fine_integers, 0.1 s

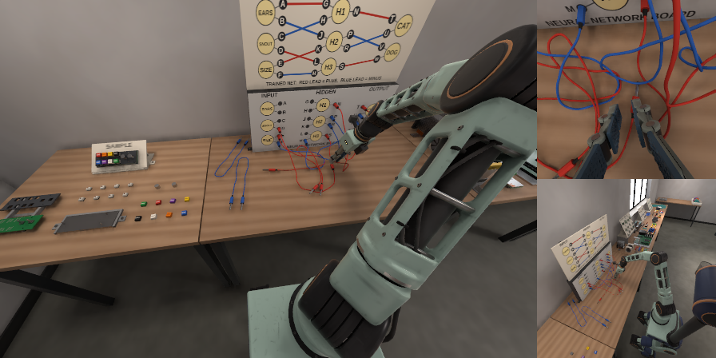R 559 -246 70, 37 11 -92, 27 -96 -1, 20. Base. Head -7 47. Camera -1 125 592, 67 -9 -73, -13 -99 0
55902,-24625,7039,-29900,-4066,-6033,1952,0,0,0,-1273,8255

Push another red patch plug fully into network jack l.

56049,-25047,5839,-30418,-1724,-6151,1962,14,1,1,-1272,8244
